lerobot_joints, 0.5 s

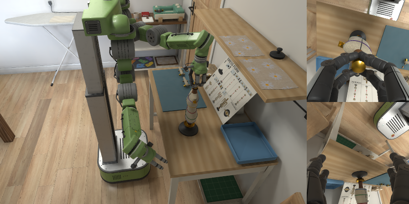R joints 89 -6 84 12 145 145 -92, 178 -568 121, 36 37 -86, -64 76 6, 126, tips 18 -74 147, 18 74 147, -18 74 147, -18 -74 147. L joints -55 78 10 23 57 -144 31, 448 -321 359, 0 0 -100, -17 98 0, 0, tips 20 7 144, 18 -5 144, -18 -5 144, -18 7 144. Torso joints 754. Base. Camera 84 -1189 1049, 12 74 -67, 99 -15 1
{"right_j1.pos": 89.2, "right_j2.pos": -5.8, "right_j3.pos": 84.0, "right_j4.pos": 12.0, "right_j5.pos": 145.3, "right_j6.pos": 145.0, "right_j7.pos": -91.8, "right_grip.pos": 100, "right_thumb_x.pos": 18.4, "right_thumb_y.pos": -73.8, "right_thumb_z.pos": 146.7, "right_index_x.pos": 18.4, "right_index_y.pos": 73.7, "right_index_z.pos": 146.7, "right_middle_x.pos": -18.4, "right_middle_y.pos": 73.7, "right_middle_z.pos": 146.7, "right_ring_x.pos": -18.4, "right_ring_y.pos": -73.7, "right_ring_z.pos": 146.7, "left_j1.pos": -54.5, "left_j2.pos": 78.0, "left_j3.pos": 10.2, "left_j4.pos": 22.7, "left_j5.pos": 56.8, "left_j6.pos": -143.8, "left_j7.pos": 31.4, "left_grip.pos": 0, "left_thumb_x.pos": 19.5, "left_thumb_y.pos": 7.1, "left_thumb_z.pos": 144.2, "left_index_x.pos": 18.4, "left_index_y.pos": -5.2, "left_index_z.pos": 144.0, "left_middle_x.pos": -18.4, "left_middle_y.pos": -5.0, "left_middle_z.pos": 144.1, "left_ring_x.pos": -18.4, "left_ring_y.pos": 7.5, "left_ring_z.pos": 144.4, "t1.pos": 754.4, "forward.pos": 0.0, "left.pos": 0.0, "turn_left.pos": 0.0}

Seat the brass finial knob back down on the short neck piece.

{"right_j1.pos": 89.2, "right_j2.pos": -5.8, "right_j3.pos": 83.9, "right_j4.pos": 12.0, "right_j5.pos": 145.3, "right_j6.pos": 145.0, "right_j7.pos": -91.8, "right_grip.pos": 100, "right_thumb_x.pos": 18.4, "right_thumb_y.pos": -73.8, "right_thumb_z.pos": 146.7, "right_index_x.pos": 18.4, "right_index_y.pos": 73.6, "right_index_z.pos": 146.7, "right_middle_x.pos": -18.4, "right_middle_y.pos": 73.6, "right_middle_z.pos": 146.7, "right_ring_x.pos": -18.4, "right_ring_y.pos": -73.6, "right_ring_z.pos": 146.7, "left_j1.pos": -54.5, "left_j2.pos": 77.6, "left_j3.pos": 9.8, "left_j4.pos": 23.2, "left_j5.pos": 56.3, "left_j6.pos": -143.1, "left_j7.pos": 30.8, "left_grip.pos": 0, "left_thumb_x.pos": 18.4, "left_thumb_y.pos": -0.8, "left_thumb_z.pos": 140.5, "left_index_x.pos": 18.4, "left_index_y.pos": 8.9, "left_index_z.pos": 136.7, "left_middle_x.pos": -18.4, "left_middle_y.pos": 8.9, "left_middle_z.pos": 136.6, "left_ring_x.pos": -18.4, "left_ring_y.pos": -8.5, "left_ring_z.pos": 136.6, "t1.pos": 754.4, "forward.pos": 0.0, "left.pos": -0.1, "turn_left.pos": 0.0}
